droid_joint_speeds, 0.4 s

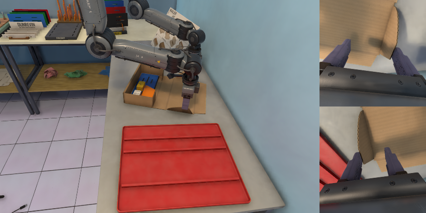R joints -4 -4 -2 88 5 -83 4, 402 -202 66, 1 6 -100, 14 99 6, 52. L joints 9 -2 -21 73 -19 -81 33, 439 65 65, 0 -3 -100, 13 99 -3, 94. Torso joints 620. Base. Camera 293 -920 657, -1 75 -66, 100 6 5

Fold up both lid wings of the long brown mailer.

[0.07, -0.02, -0.23, -0.17, 0.10, 0.09, 0.14, 0.47, 0.09, -0.10, -0.23, -0.22, 0.14, 0.10, 0.09, 0.00, -0.001, 0.000, 0.000, 0.000]
